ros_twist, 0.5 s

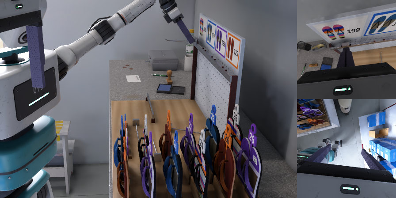R 311 -312 1345, 0 0 -100, 0 -100 0, 128. L 444 765 1234, 53 22 -82, 36 -93 -1, 3. Base. Camera 702 -836 1572, -25 90 -36, 96 28 1

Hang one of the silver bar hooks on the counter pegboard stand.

right_twist: {linear: {x: 0.000, y: 0.000, z: 0.000}, angular: {x: 0.00, y: 0.00, z: 0.00}}
right_gripper: {position: 0.128}
left_twist: {linear: {x: -0.001, y: 0.000, z: -0.035}, angular: {x: 0.00, y: 0.01, z: 0.00}}
left_gripper: {position: 0.019}
cmd_vel: {linear: {x: 0.000, y: 0.000}, angular: {z: 0.000}}
